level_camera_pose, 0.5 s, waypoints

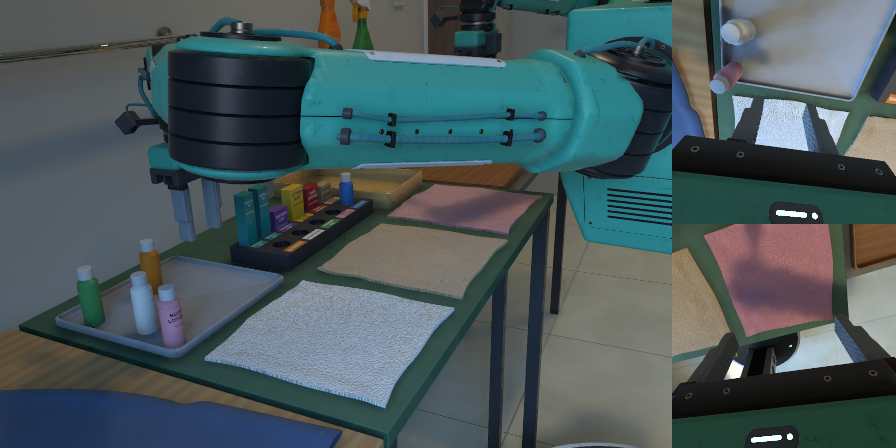R 269 185 1268, 0 100 0, 57 0 82, 110. L -201 278 814, 0 100 1, 48 -1 88, 45. Base. Camera 1173, -2 33 94, 100 6 0
R567546567500600500557500582110 L450569453500600501548499588045 B500500500

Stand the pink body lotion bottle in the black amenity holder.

L440575434500600500548500588045
